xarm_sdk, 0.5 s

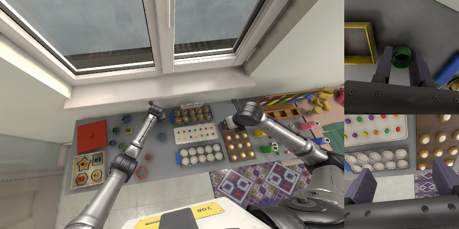R 320 -340 236, 0 0 -100, 0 -100 0, 94. L 512 29 22, 10 1 -99, 11 -99 0, 31. Head -12 69. Camera 215 -11 838, 36 -7 -93, -20 -98 0
right.set_servo_cartesian([320.0, -339.8, 235.8, 179.9, 0.0, 0.0])
right.set_gripper_position(850)
left.set_servo_cartesian([512.1, 28.8, 22.4, 179.9, -6.0, 6.5])
left.set_gripper_position(276)
head.move(-11.6, 68.8)

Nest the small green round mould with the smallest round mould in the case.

right.set_servo_cartesian([319.8, -339.9, 235.8, 179.9, 0.0, 0.0])
left.set_servo_cartesian([483.3, 72.1, 59.7, 179.9, -5.9, 6.5])
left.set_gripper_position(251)
head.move(-11.7, 68.7)
